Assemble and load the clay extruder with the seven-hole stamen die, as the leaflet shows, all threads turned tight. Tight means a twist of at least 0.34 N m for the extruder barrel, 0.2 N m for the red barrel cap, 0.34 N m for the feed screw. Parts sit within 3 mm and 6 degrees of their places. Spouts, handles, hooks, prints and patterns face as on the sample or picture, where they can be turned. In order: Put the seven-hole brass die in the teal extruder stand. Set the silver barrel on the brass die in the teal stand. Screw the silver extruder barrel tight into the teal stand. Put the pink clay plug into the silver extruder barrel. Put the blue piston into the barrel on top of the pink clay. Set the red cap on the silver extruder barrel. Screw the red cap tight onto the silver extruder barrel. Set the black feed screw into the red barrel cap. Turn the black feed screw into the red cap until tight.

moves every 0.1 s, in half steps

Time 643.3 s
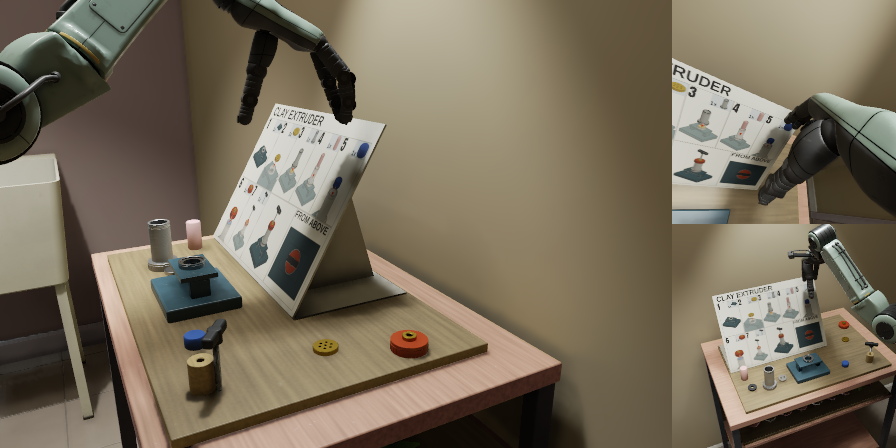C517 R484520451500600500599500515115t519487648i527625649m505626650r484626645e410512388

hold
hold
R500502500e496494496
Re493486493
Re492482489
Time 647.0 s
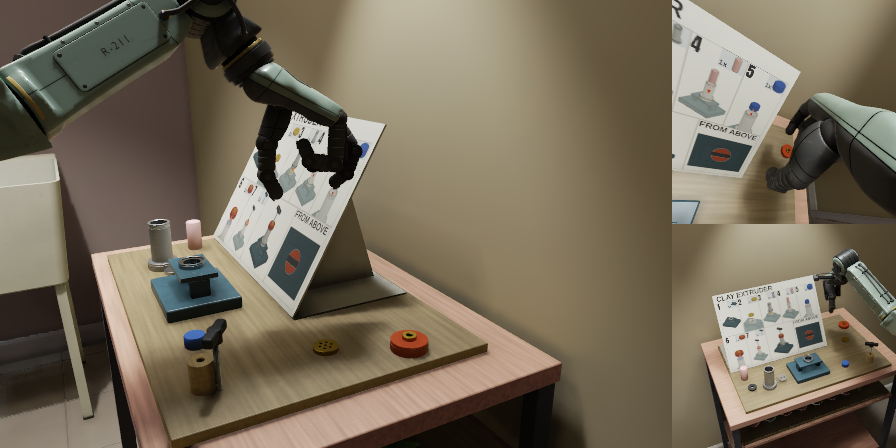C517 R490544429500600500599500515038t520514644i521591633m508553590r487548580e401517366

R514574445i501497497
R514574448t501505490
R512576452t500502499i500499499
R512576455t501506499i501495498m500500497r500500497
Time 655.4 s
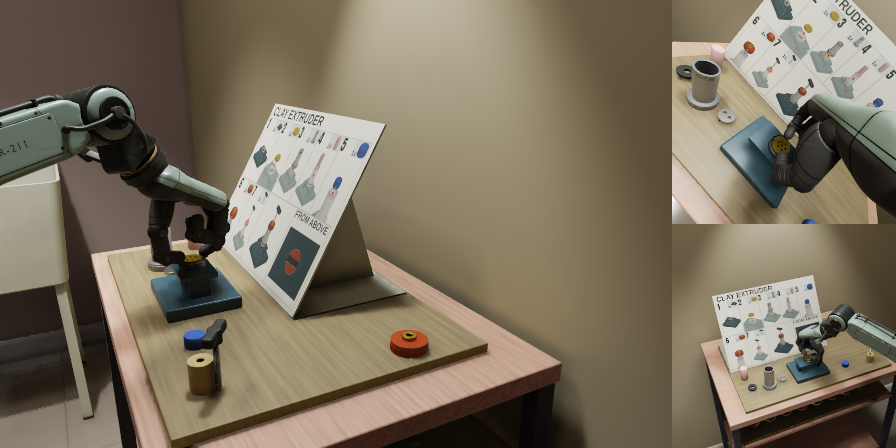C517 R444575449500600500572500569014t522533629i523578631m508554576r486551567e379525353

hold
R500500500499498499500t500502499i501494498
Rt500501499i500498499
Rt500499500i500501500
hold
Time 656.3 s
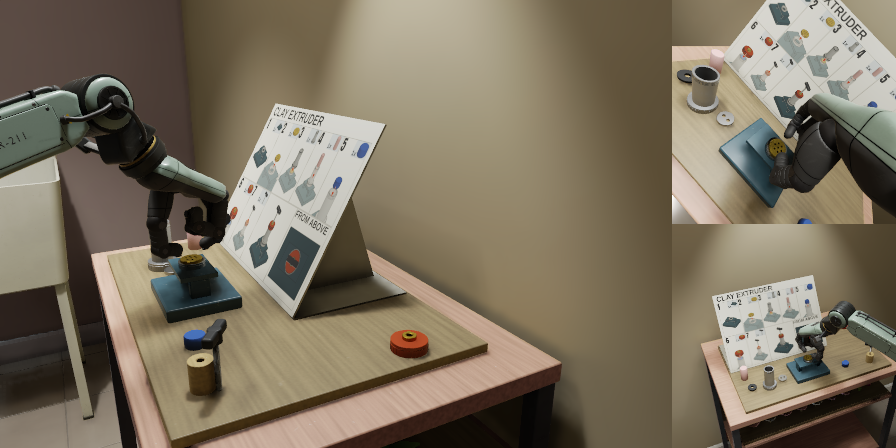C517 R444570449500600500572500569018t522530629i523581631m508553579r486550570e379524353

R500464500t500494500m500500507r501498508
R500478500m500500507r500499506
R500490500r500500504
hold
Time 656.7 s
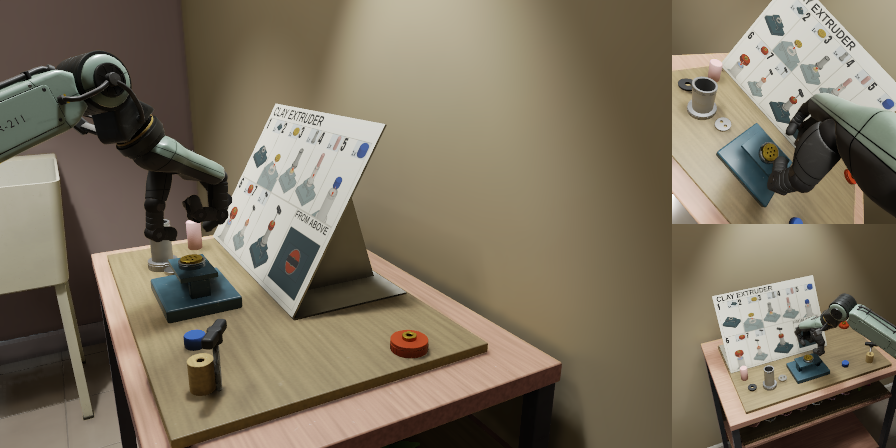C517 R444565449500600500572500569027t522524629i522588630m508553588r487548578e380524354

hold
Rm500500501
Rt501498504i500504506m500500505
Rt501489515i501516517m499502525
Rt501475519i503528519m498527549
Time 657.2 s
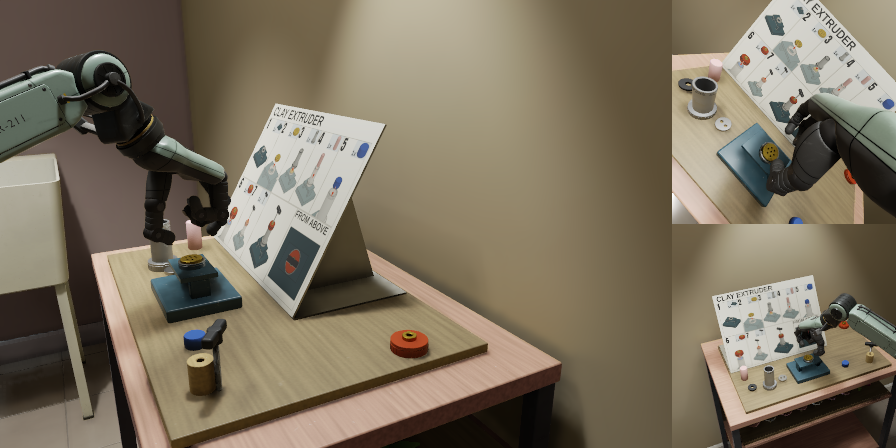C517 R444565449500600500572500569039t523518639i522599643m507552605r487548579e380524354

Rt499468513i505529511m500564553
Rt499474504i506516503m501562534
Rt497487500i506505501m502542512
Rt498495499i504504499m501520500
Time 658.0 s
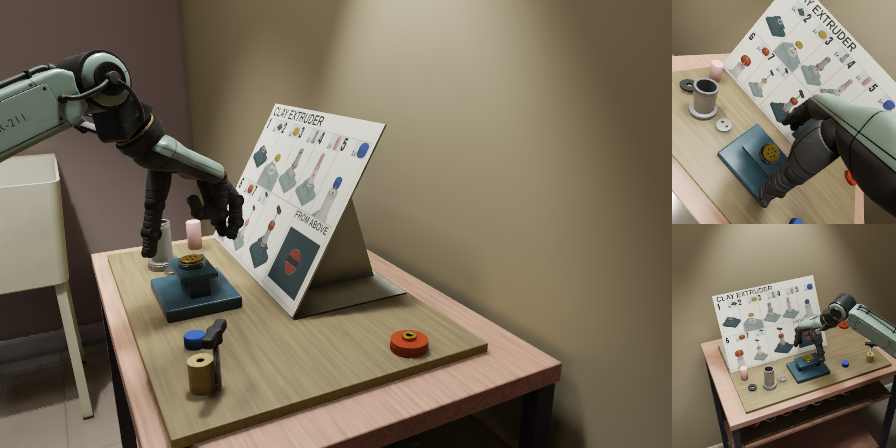C517 R443565450500600500571500570108t519491649i531617652m508618650r487548579e380524354

R484496524500488500500t500510501i500493499m500488500
R478492532500482500500t500511500i500495498m500489500
R472490540500478500500t500510499i500495499m500489500
R469492546500476500500t500509500i500493500m500489500
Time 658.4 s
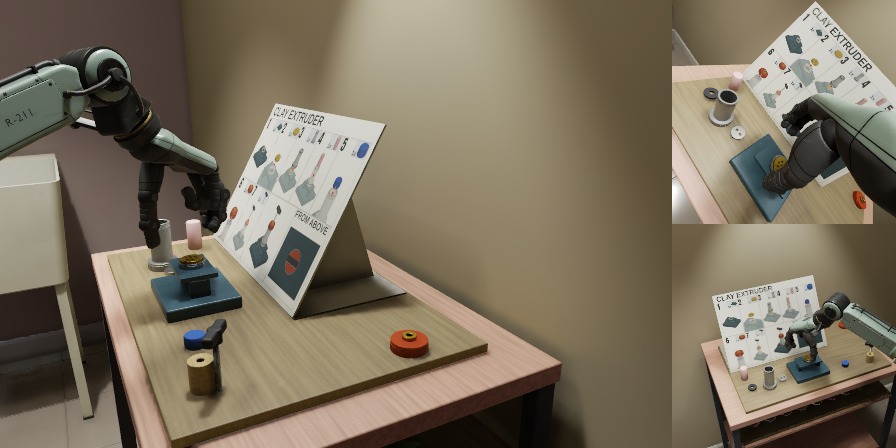C517 R438563457500600499561500579083t520504649i530610650m508604650r487548579e381523357

R466490552500476500500t500509500i500490500m500489500
R465490553501474501500t500510500i500489500m500489500
R462490553501472501500t500510500i500489500m501494500
R464490552501472501500t500509500i500489500m501495500
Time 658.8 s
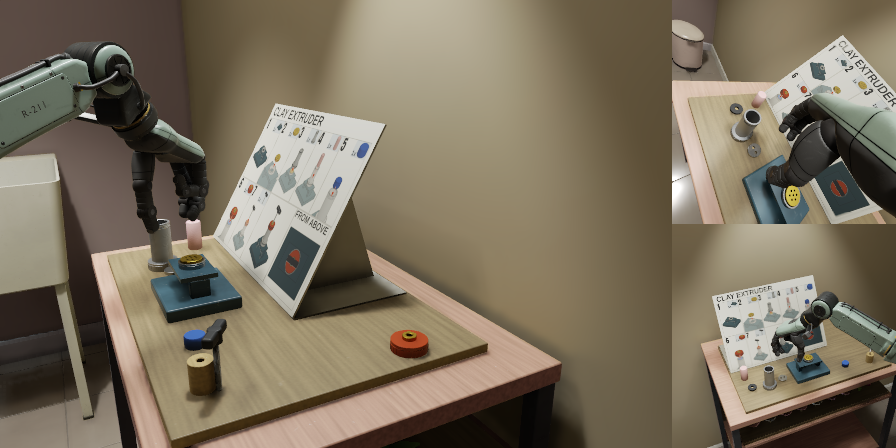C517 R430561469500600499543500590060t520516649i530596650m508592650r487548579e383522364

R465490553501474501500t500510500i500495500m500496500
R468492550501474499500t500502500i500495500
R469496546501476499500t500503500i500496500
R472500538501480501500i500498500m500499500
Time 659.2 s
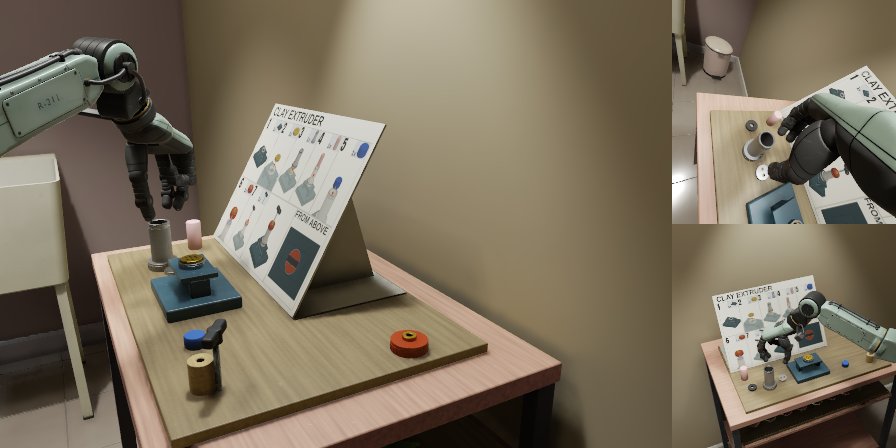C517 R423560480501600500526500597049t520521649i530589650m508588650r487548579e385519372

R478502529501484501500t500506499i500498499m500497499r500500499
R484504524501488501500t500502500i500499500m501500500r500500501
R488508517500492500500m500501500
R494508508500496500500r500500501
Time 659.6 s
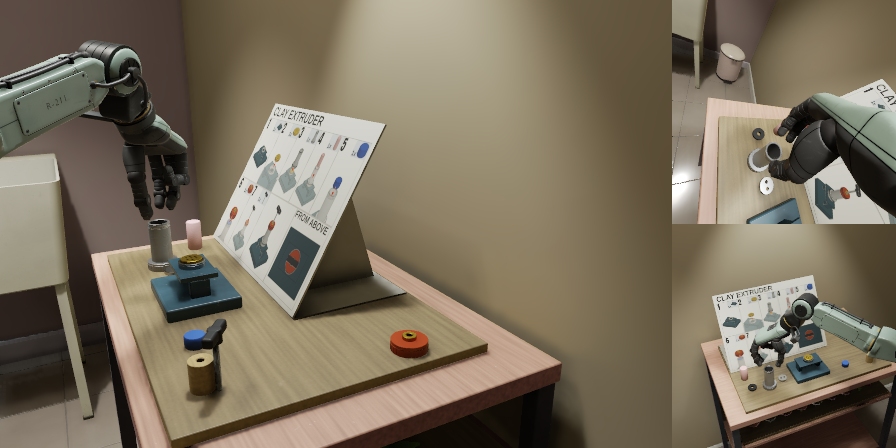C517 R420562485501600500517500598045t519524649i530588650m508588650r487548580e386517376

R499504504
R500502500
hold
hold
hold
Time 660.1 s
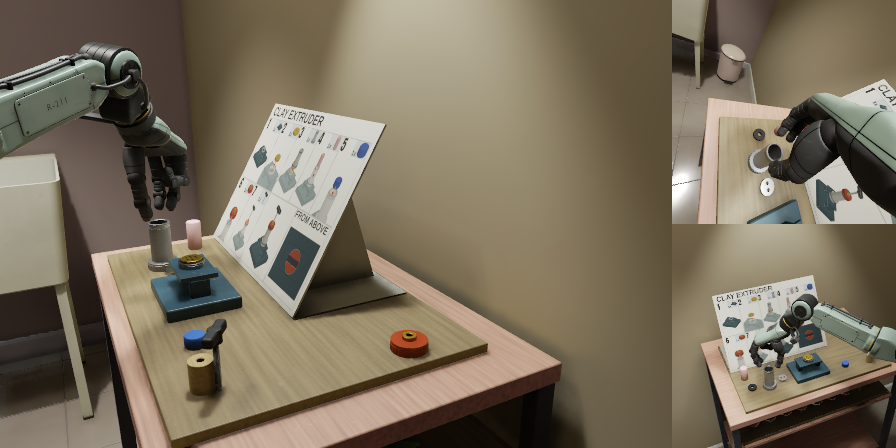C517 R420562485500600500517500598046t519524649i530588650m508589650r487548580e386517376

R500512500
R501526499
R500538497
R500542500
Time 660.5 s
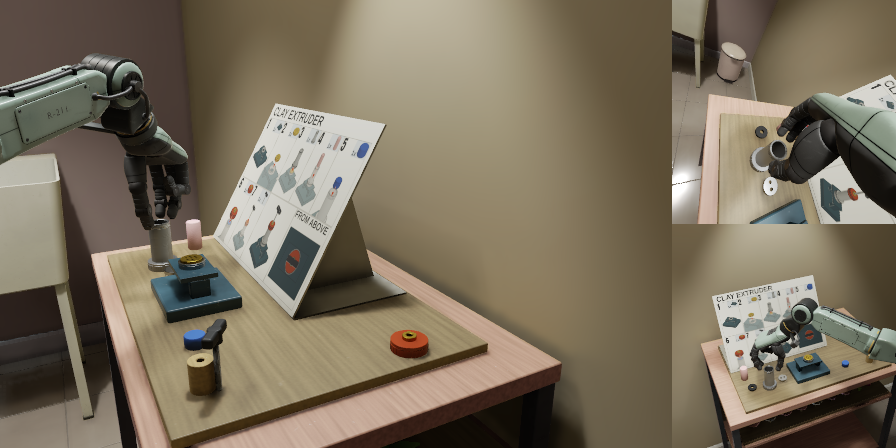C517 R420567485500600500517500598046t519524649i530588650m508589650r487548580e386517375

R500534500
R500522500
R500512500
hold
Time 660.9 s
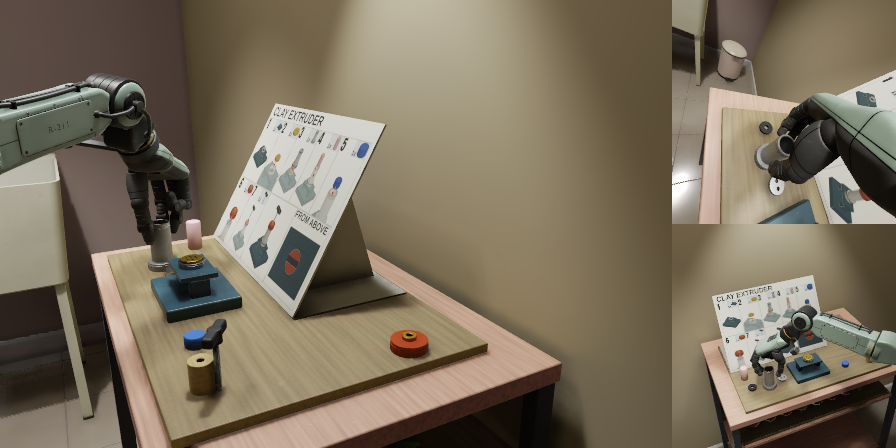C517 R420573485500600500517500598046t519524649i530588650m508589650r487548580e385517375

hold
Rt500503500i500498500m500499500
Rt500506500i500495500m500495500
Ri500495500
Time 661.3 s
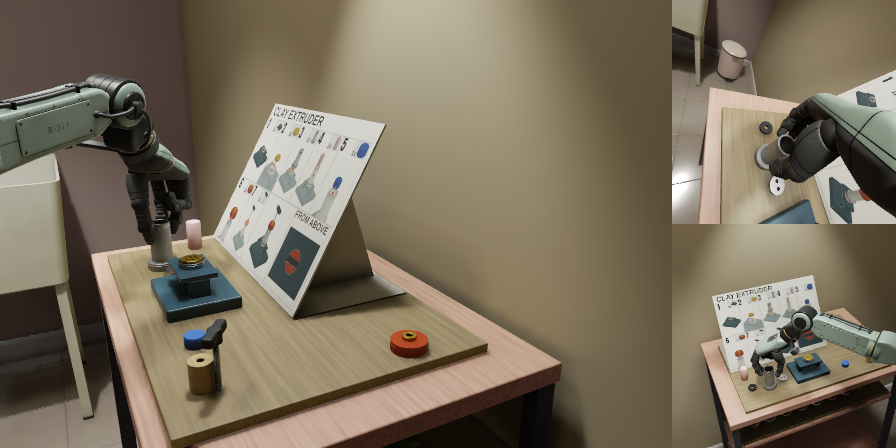C517 R420573485500600500517500598039t520527649i530585650m508586650r487548580e385517375

Rt500505500i500495500m500495500
Rt500505500i500494500m500495500
Rt500505500i500495500m500495500
Rt500500499i500499500m500499500
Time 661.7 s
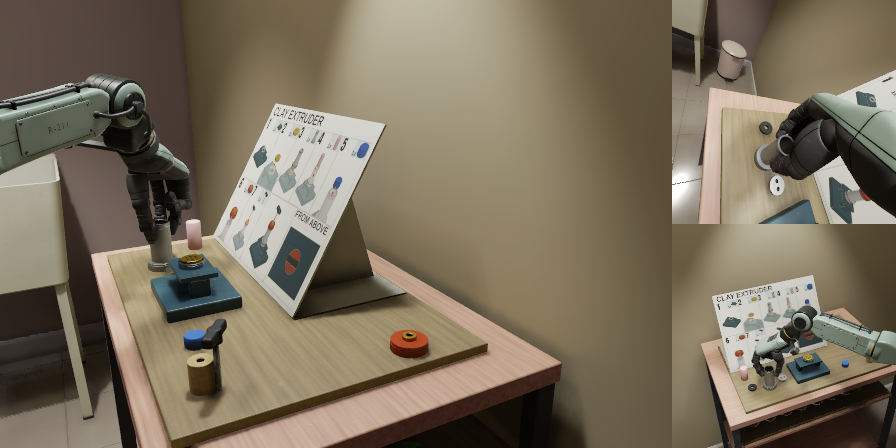C517 R420573485500600500517500598031t520531649i531580650m508581650r487548580e385517375

Rt500506498i500497499m500499499r500500499
R499500499500498500500t501512497i499495498m500496498r500500496
Rt501516497i499492498m500493498
Rt502515497r500500496
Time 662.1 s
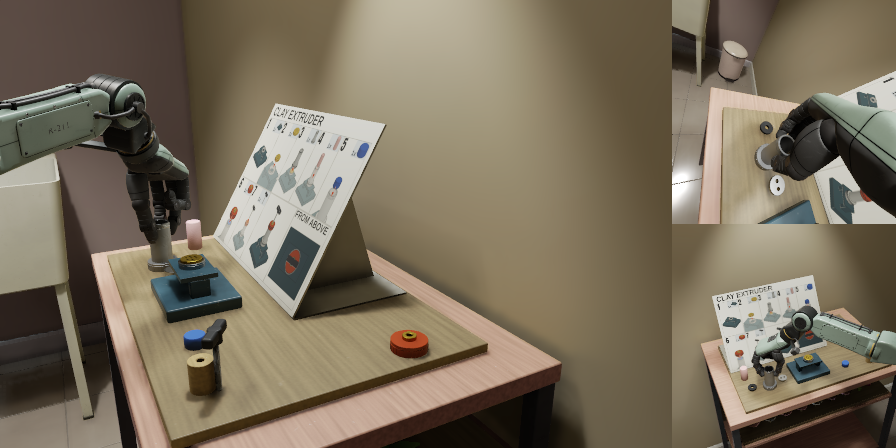C517 R420573485500600500517500599029t519533648i531580650m508581650r487548576e385517375

Ri499492498m500493498r500500497
Rr500500497
Rr500500497
Rr500501497
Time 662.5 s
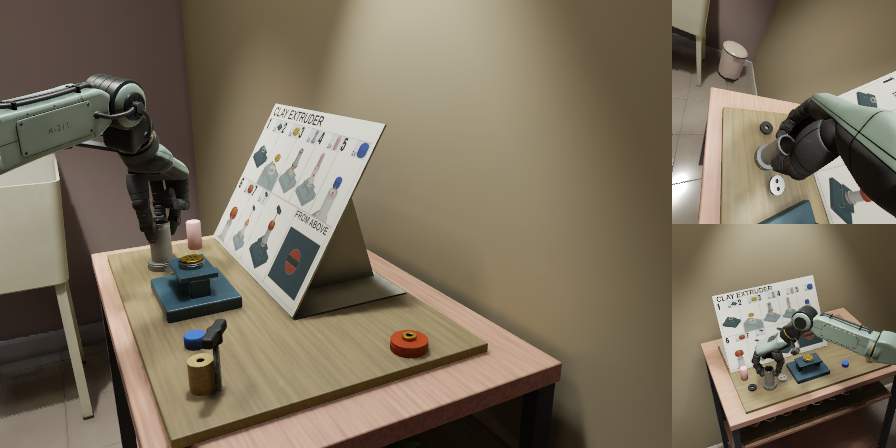C517 R420573485500600500517500599029t519533649i531580650m508581650r487549573e385517375

R500498500
R500488500r500501497
R501472499
R504454493500494500500r500501497
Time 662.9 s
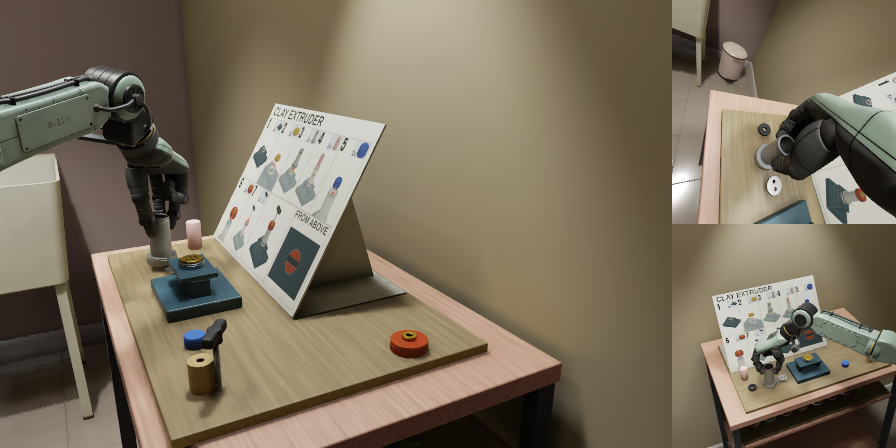C517 R420569484500600500516500599029t519533649i531580650m508581650r487550569e385517375

R510442485500484500500
R517446475500474500500
R522458468500466500500r500501499
R525468465500462500500
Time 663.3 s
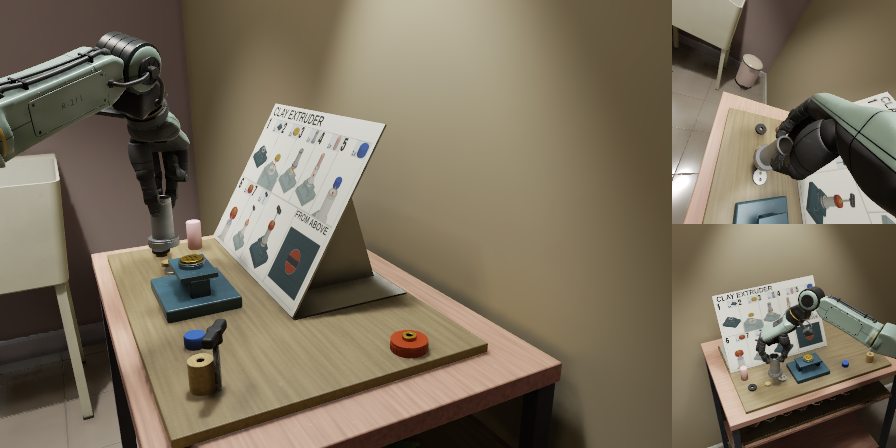C517 R424558479501600501495499600028t520533649i531580650m508581650r487551567e389517374

R525474465499462501500
R523476467499462501500
R522478465499462501500
R523480464499462501500
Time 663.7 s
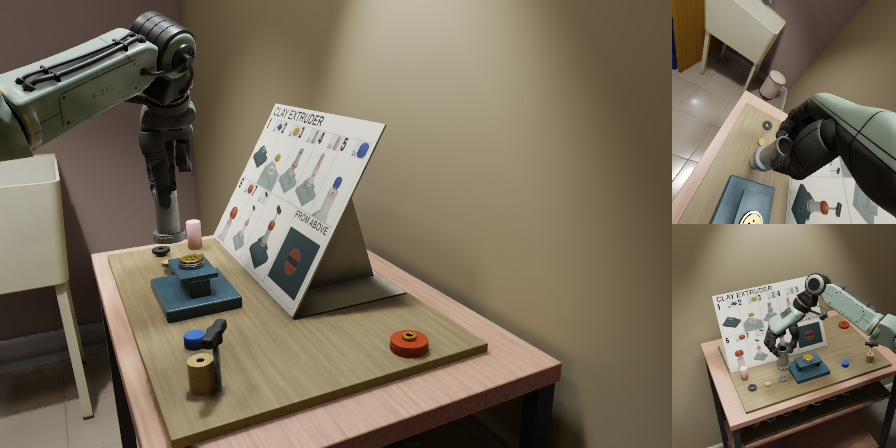C517 R429553471501600501467500594028t520533649i531580650m508581650r487551567e395515375

R525484465499464501500
R525488465499464501500
R523488464500462500500
R523492464500462500500
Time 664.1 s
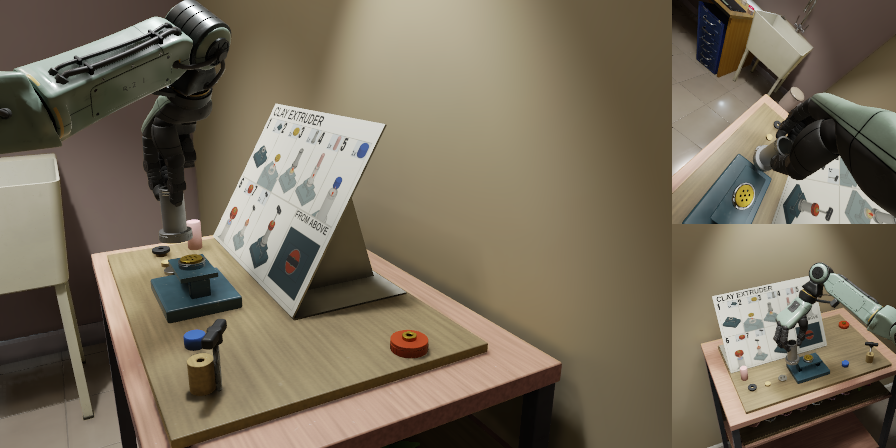C517 R434551463500600501442499581028t520533649i531580650m508581650r487551567e401513376

R523494467499462501500
R523496467499462501500
R523498467499464501500
R522502465497464500500
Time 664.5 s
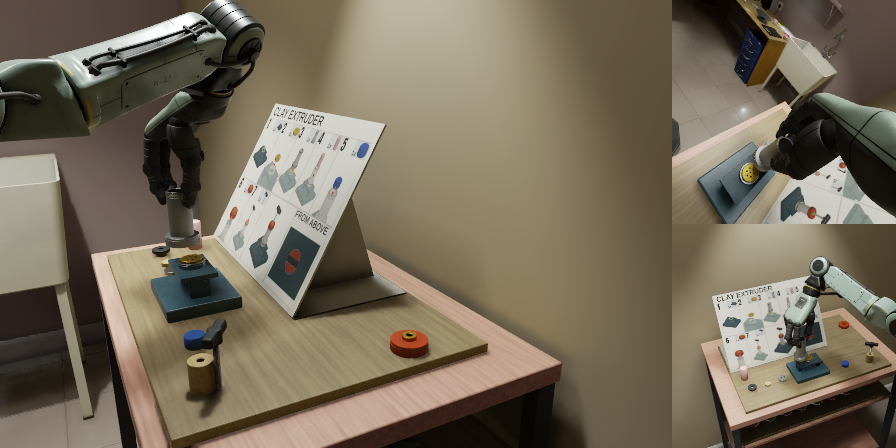C517 R439550456500600501421499562028t520533649i531580650m508581650r487551567e408509379

R520502466499466499500
R518504472500472500500
R515506478499476501500
R510512485497484500500
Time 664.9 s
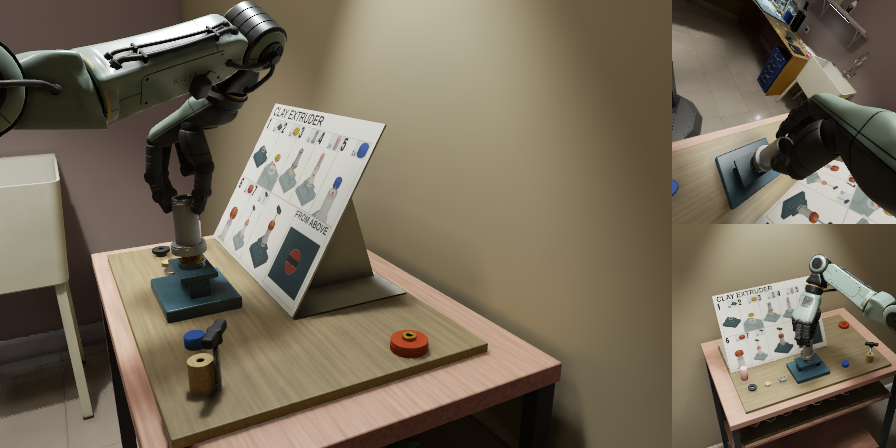C517 R443552450499600501410499544028t520533649i531580650m508581650r487551567e412506380

R506512492499492499500
hold
R500500500
hold
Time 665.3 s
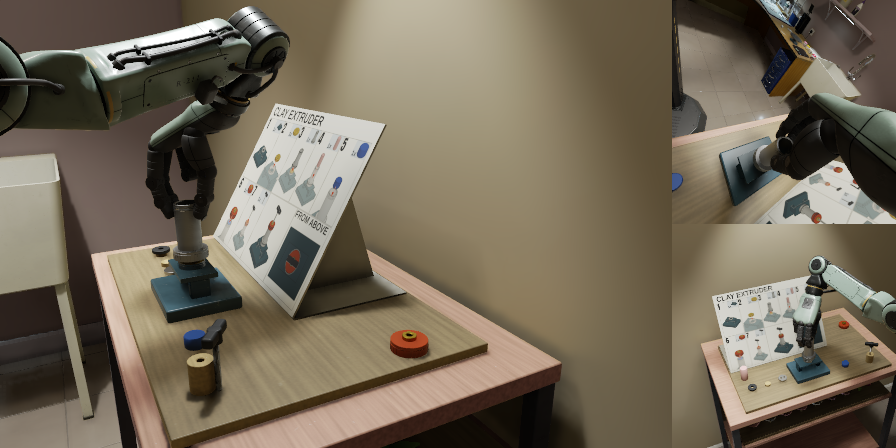C517 R443553450500600500409500542028t520533649i531580650m508581650r487551567e413505381

hold
hold
R496504504t501513497i499493499
R494510508t501512497i499494499m500494498
R494512508t501511497m500495498
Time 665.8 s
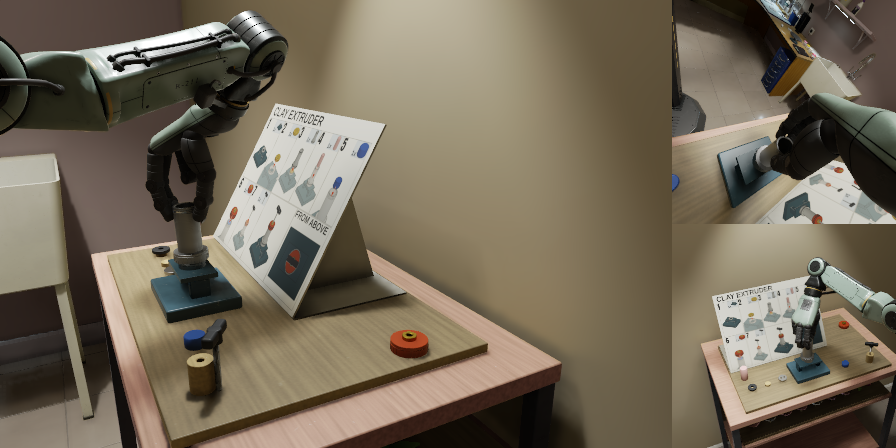C517 R442555451500600500409500542028t520533649i531580650m508581650r487551567e413505381

R496510504t501510497
R499510501
R499512499500502500500t501509498
R501510499500512500500i499494498
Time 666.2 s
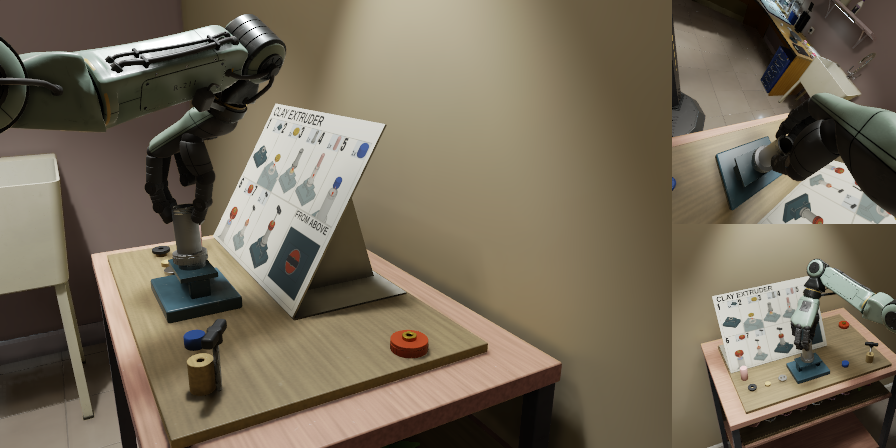C517 R442556451500600500410500544028t520533648i531580650m508581650r487551567e412505382

R501510499500526500500
R501508499500550500500i499495499
R500504500500572500500m500496499
R497504497500582500500
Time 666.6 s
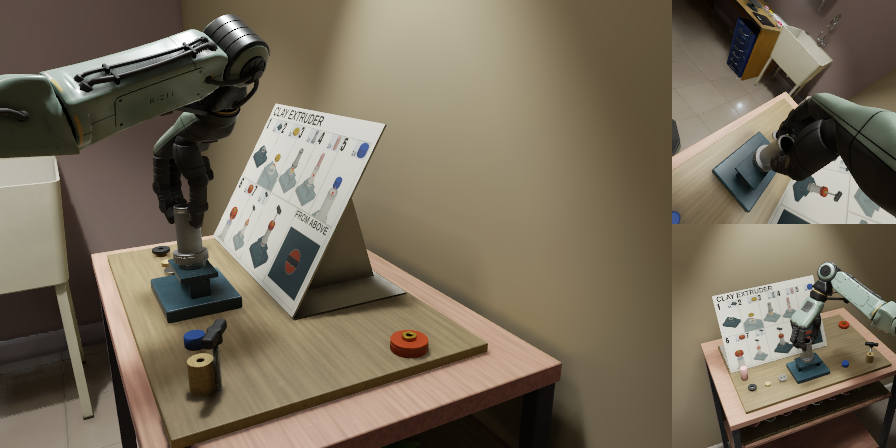C517 R442557451500600500436500576029t520532648i531580650m508581649r487551567e407512374

R497502497501584499500
R499502499501584499500
R500502500500582500500
R500502500500576500500
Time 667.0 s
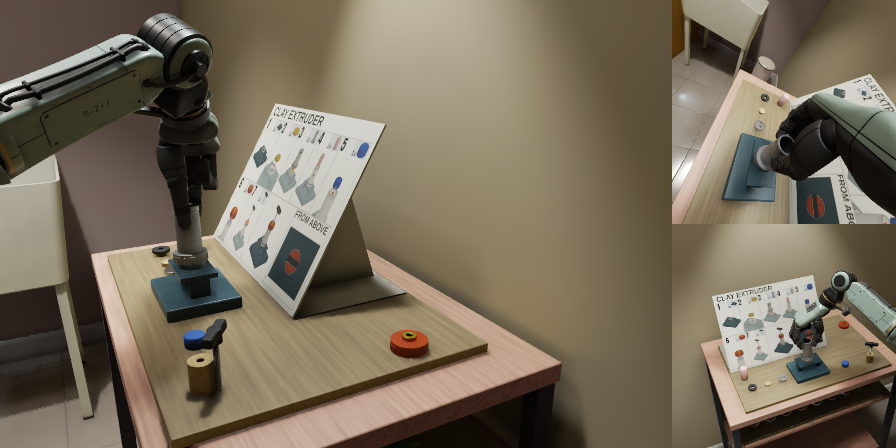C517 R442557451500600499492501600029t520532648i531580650m508581649r487551567e394520363

R500502500501572499500
R500502500501570499500
R497502500501566499500
R497500500501566499500
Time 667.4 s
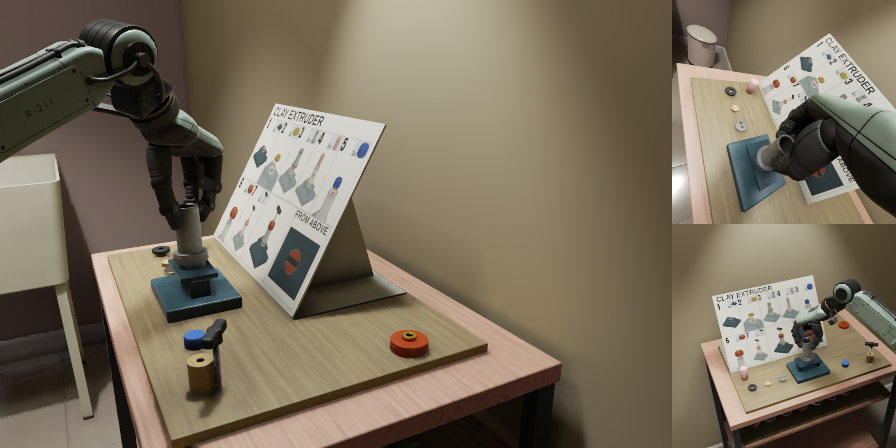C517 R442557451500600500542500591029t520532648i531580650m508581649r487551567e385523357

R500500500500566500500
R500500500499564499500
R500500500499564499500
R500500500500564500500
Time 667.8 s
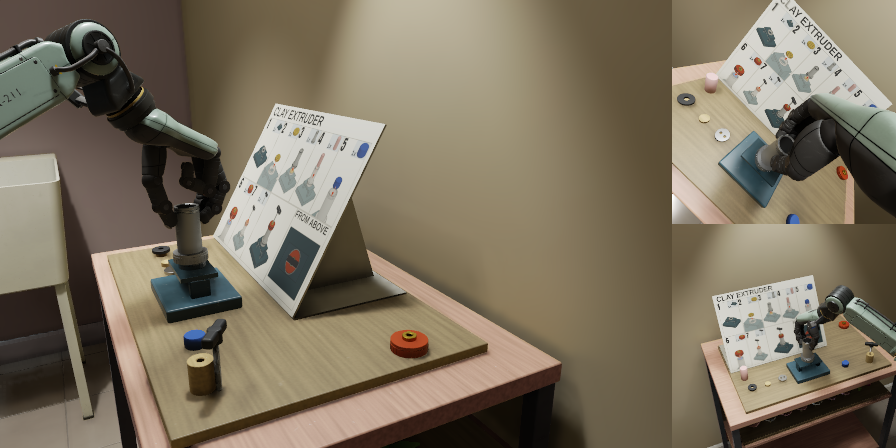C517 R442557451500600500580500560029t520532648i531580650m508581649r487551567e380524357

R500500500500566500500
R499500501499570499500
R499500501499574499500
R499500501499576501500
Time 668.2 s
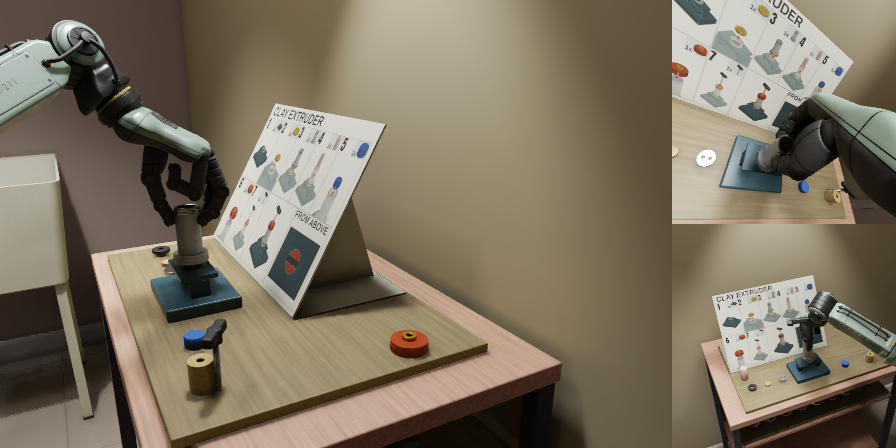C517 R442557451500600500600500510029t520532648i531580650m508581649r487551567e380522365

R499500501499580501500
R499500501499582501500
R499498501499584501500
R499498501499568501500
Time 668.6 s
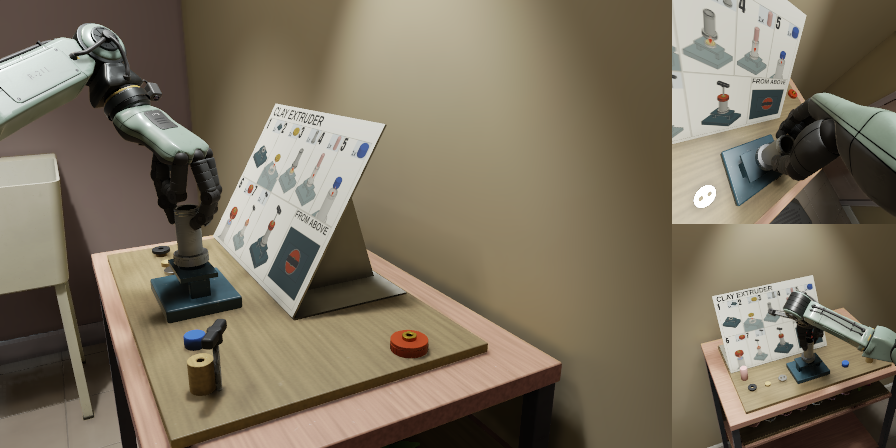C517 R442557451501600500587500451029t519533648i531580650m508582650r487551567e384515380

R499498504499542501500t501507499i499494498m500494498
R497496503499522501500
hold
R497498503500502503500
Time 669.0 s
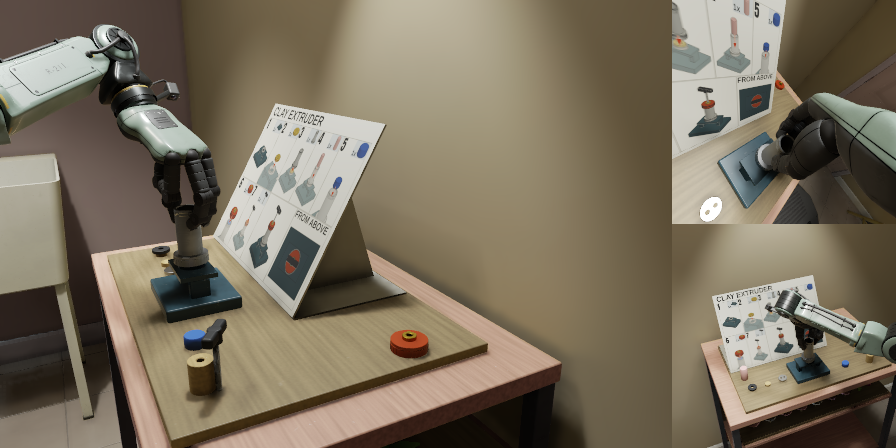C517 R442557451501600500579499438029t519534648i531581650m508583650r487551567e386512386

hold
hold
R497498503500498500500t502505499i499495499m500495499
R497498503500494500500t500501500i500499500m500498500
R497498503499488501500t500499500i500501500m500501500
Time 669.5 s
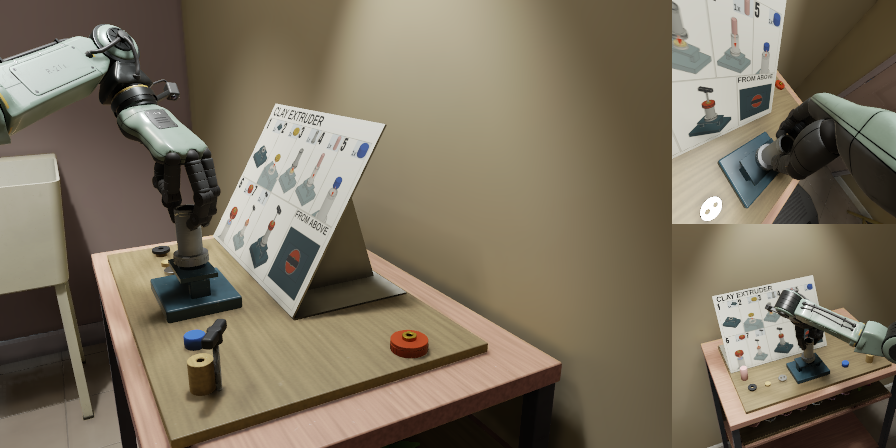C517 R442557451501600500580499439030t519534648i531581650m508583650r487551567e386512386

R499498501499478501500
R499500501501454501500t500499500i500500499
R500500500501432501500t500498500i500501500m500501500
R499500499500422500500t500496500i500503500m500502500
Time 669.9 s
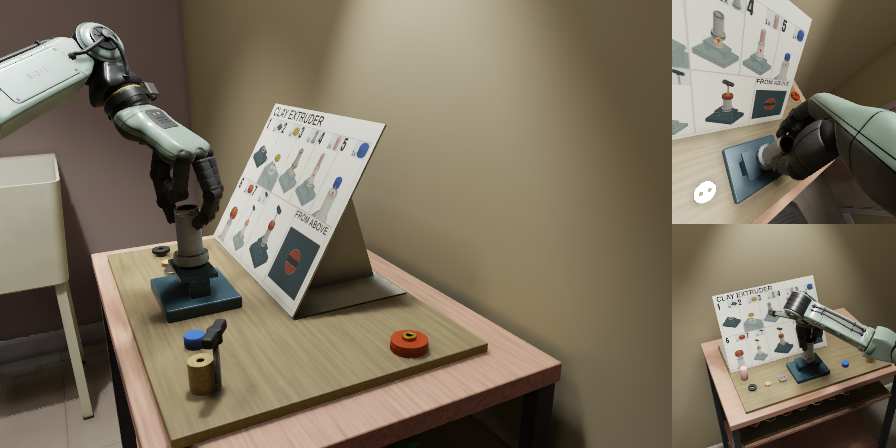C517 R442556451500600499595500468033t519532649i531583650m508585650r487551567e384517378

R499500499500420500500t500497500m500503499
R500502497500422500500
R501502499503424500500t500498500m500500499r500499503
R501502499503426500500m500498500r500499506
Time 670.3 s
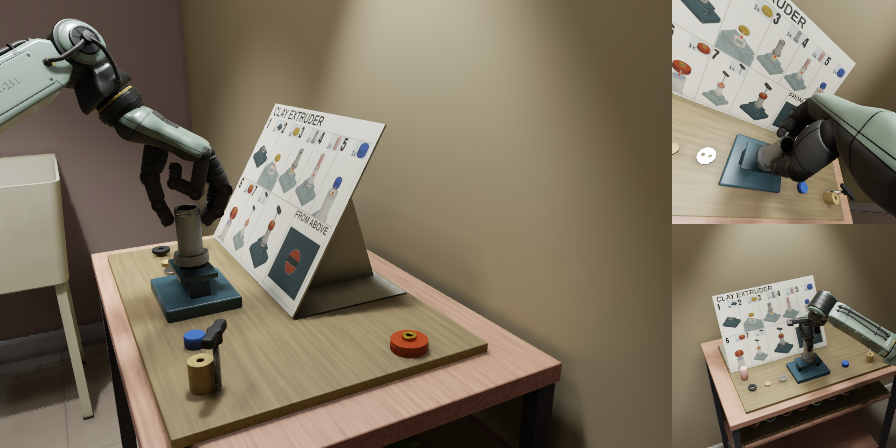C517 R442557451500600499596500527038t519529649i531586650m508588649r487551568e381522363

R500500497501430501500r500499508
R500500497500432500500r500499507
R501502499500436500500t501499500r500499506
R501502501501438501500r500499504
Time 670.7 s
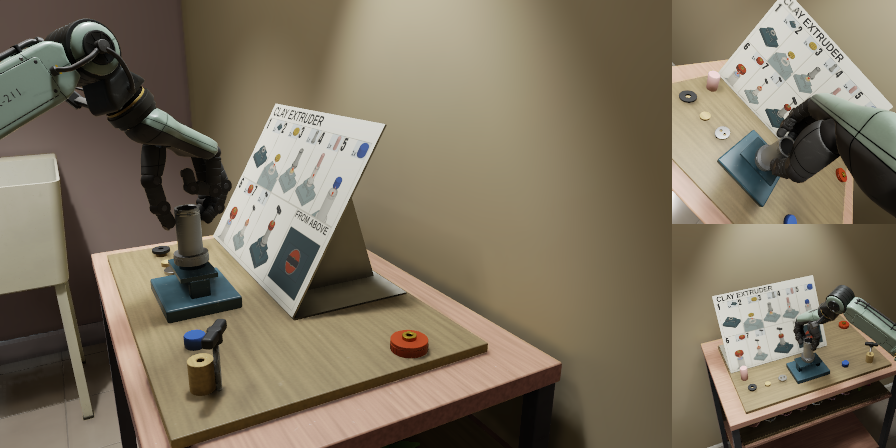C517 R442556451501600499571500571039t519528649i531586650m508586649r487549577e381524356

R500500500501436501500
R500500497501436501500
R501500499501436501500
R501500499501434501500r500500501
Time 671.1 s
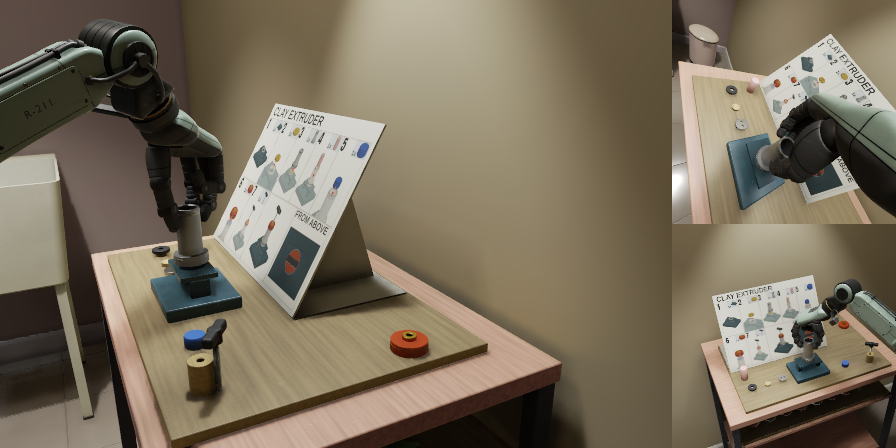C517 R442557451501600500529500596039t520527649i531586650m508586649r487549579e385523357

R501502499500430500500
R500502500499426501500
R500500500499424501500
R503500500499424501500
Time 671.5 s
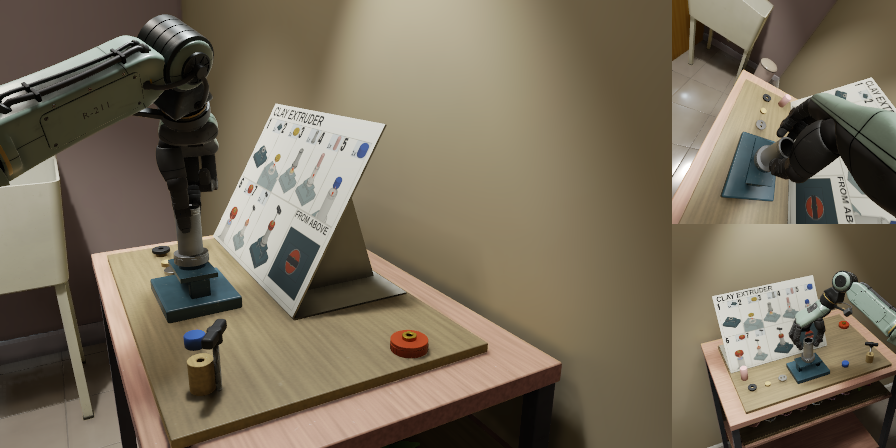C517 R442557450501600500474500597040t520527649i531586650m508586649r487549580e395519363

R501500499499422501500
R501500499499420501500
R500500500499420501500
R500498500499420501500
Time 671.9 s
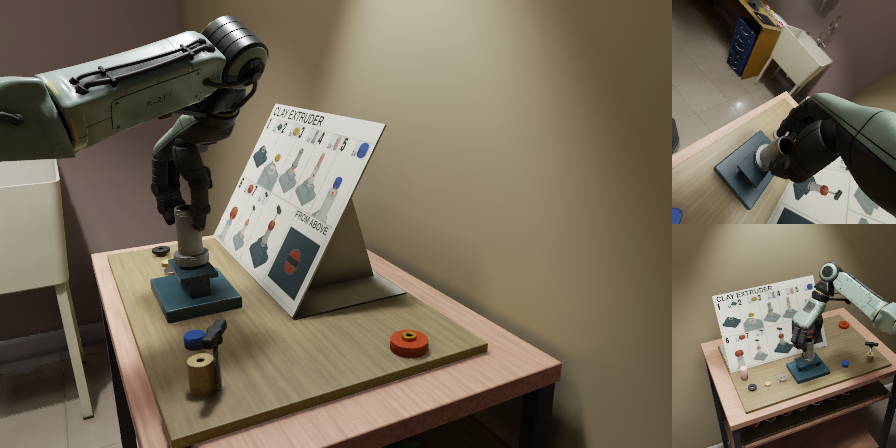C517 R443557450501600501424500565040t520527649i531586650m508586649r487549580e408511374

R500498500499428501500t500502500i500497500m500498500
R500498500499452501500t500505500i500494500m500496500
R499498499497474500500m500496500
R499500496497488500500t499499500i500494500m500496500
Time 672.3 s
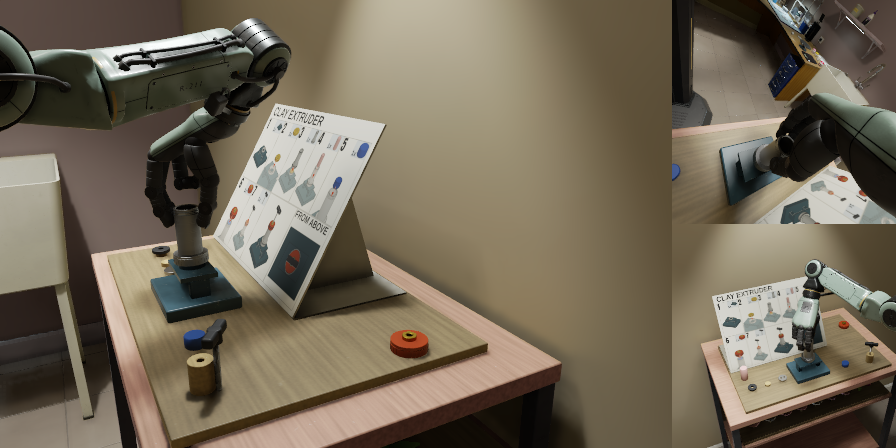C517 R443557450500600501405500532033t520530649i531581650m508582649r487549580e414503383

Ri500499500m500496500
R500500500500504500500m500496501
R500500500500520500500t500499500m500496501
R500500500500550500500m500499500
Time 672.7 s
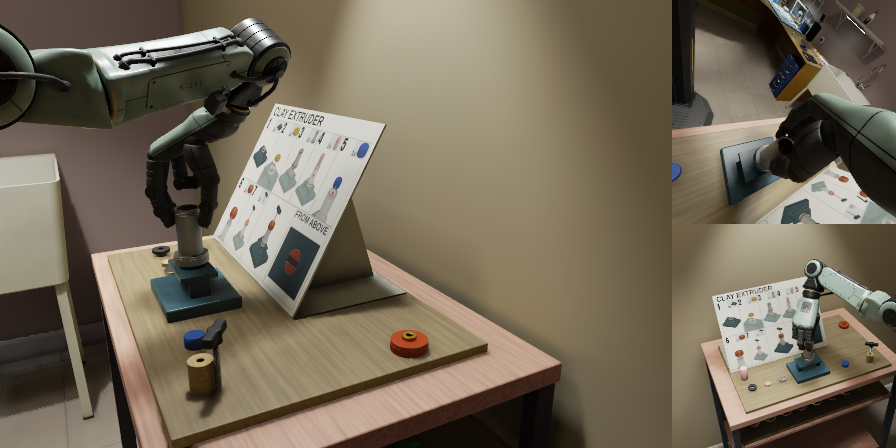C517 R443557450500600500407500536033t519527649i531580650m508578650r487549580e413504382

R501500499500572500500t501505499i500497499r500500499
R500500497500582500500t501509499i499495499m500498498r500500497
R499500499500584500500t501512498i499494499m500496498r500500496
R499500499501582499500t501510498i499494499m500495498
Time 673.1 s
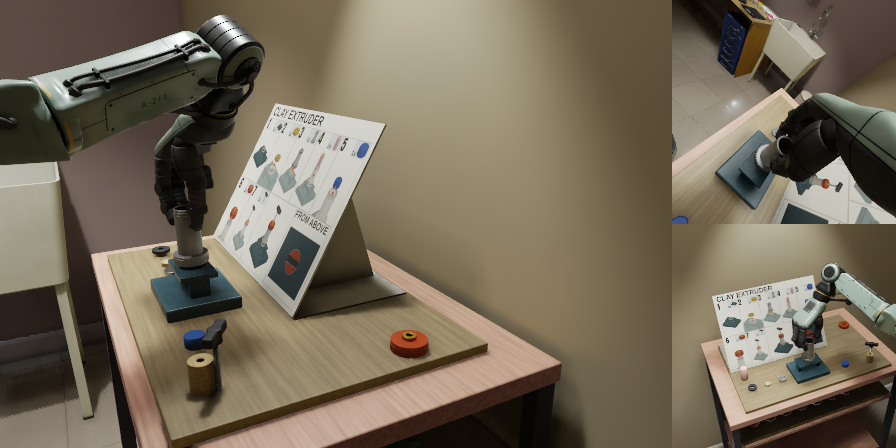C517 R443557450500600499442500582030t520530648i531579650m508578650r487549577e404514370

R500502500501582499500i499493498m500495498r500500497
R500502500501580499500r500500497
R499500499501576499500m500494498r500500497
R499500499500572500500r500500497
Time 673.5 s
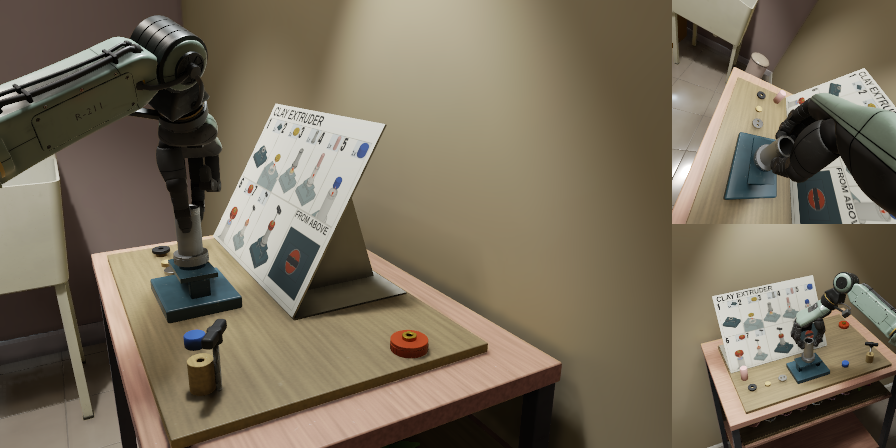C517 R443557450500600500498500600029t519530648i531578650m508578650r487549574e391521360

R499500499500570500500r500501497
R499500499501568499500
R499500499500566497500r500501497
R497500500499564499500
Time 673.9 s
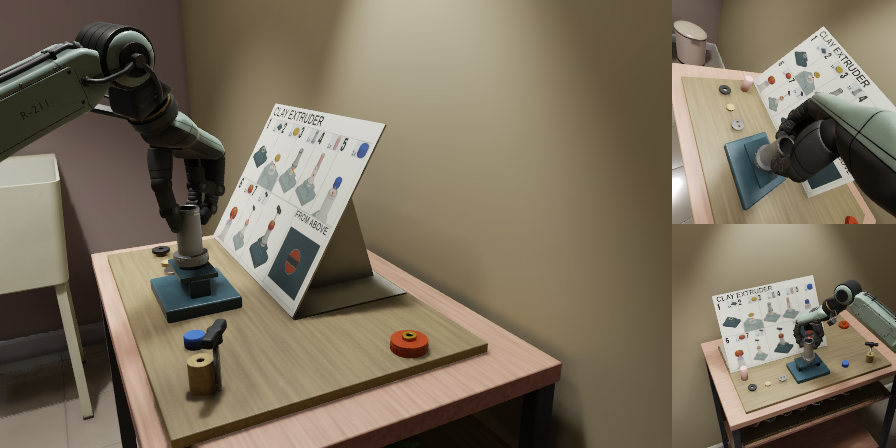C517 R443557450500600500548500588029t518530648i531578650m508578650r487550570e383524355

R497500500499564499500r500501497
R497500500500564500500
R497500500500566500500
R497500500499568499500
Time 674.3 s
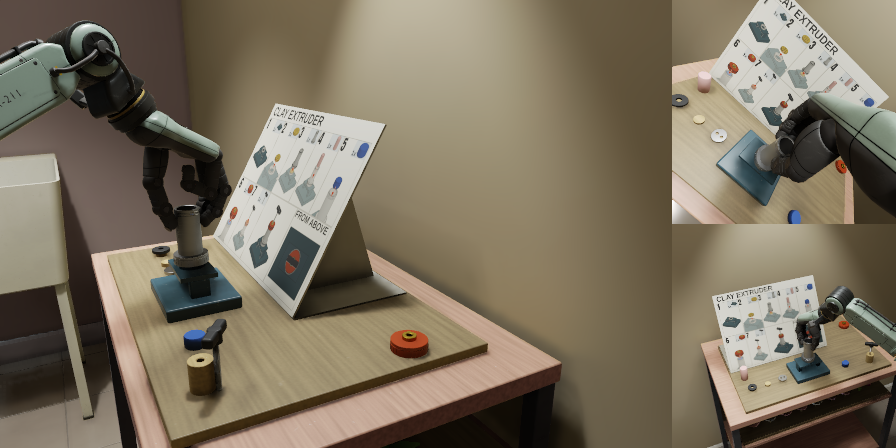C517 R443557450499600500583500555029t518530648i531578650m508578650r487551567e380524357

R497500500499568499500
R497500500499572499500
R497500500497578500500
R496500501497582500500
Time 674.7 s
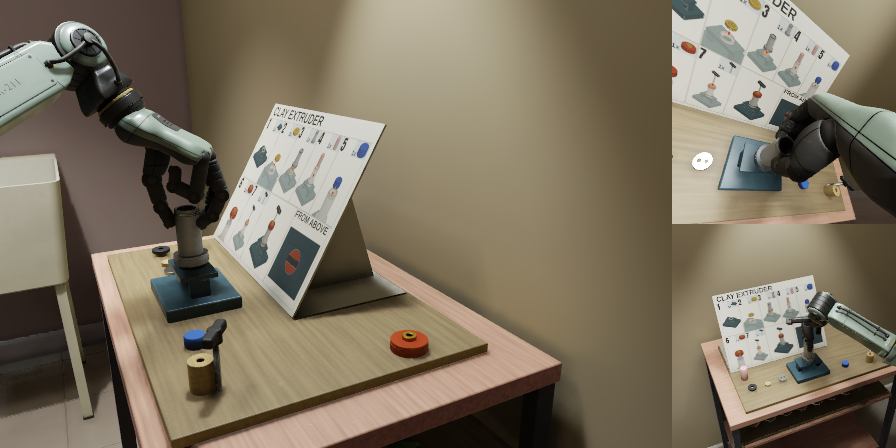C517 R443557450500600500600500504029t519530648i531579650m508578650r487551567e381521367

R496500501497582500500
R497500503499582501500
R497500503499580501500
R497498500497552500500
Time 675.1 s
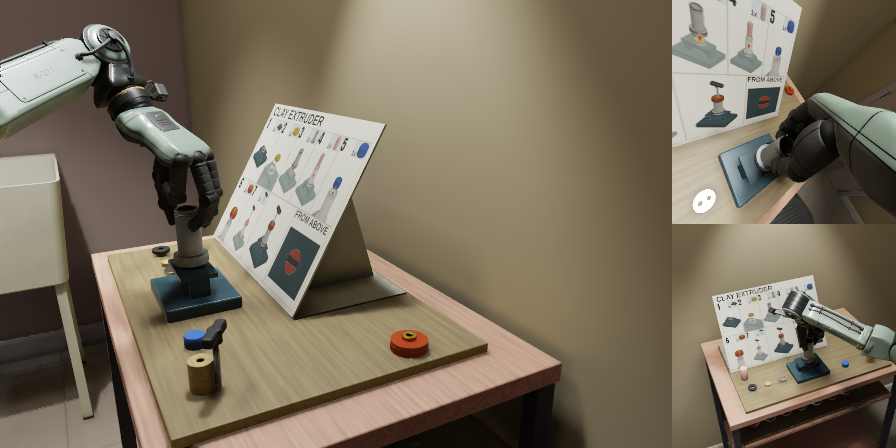C517 R443557450500600501584501445029t519530648i531579650m508578650r487551567e386514383

R497498503497520500500
hold
hold
R499498501500496500500t502507499i499494499m499495499r500501500
